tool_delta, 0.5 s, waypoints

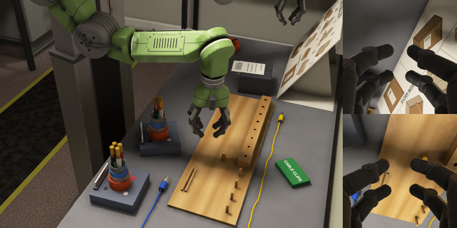R 100 704 853, -1 100 0, 100 1 -2, 24, tips 19 -20 147, 18 20 146, -18 20 146, -18 -20 146. L 442 648 1439, 0 100 0, 100 0 2, 15, tips 18 16 147, 18 -15 147, -18 -15 147, -18 15 147. Base. Camera 1626, 0 61 79, 100 0 0

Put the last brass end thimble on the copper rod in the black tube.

R486522524499500570501t500500500i500500500m500500500r500500500 L500500500500500500501t500501499i500500500m500500500r500500500 B500500500
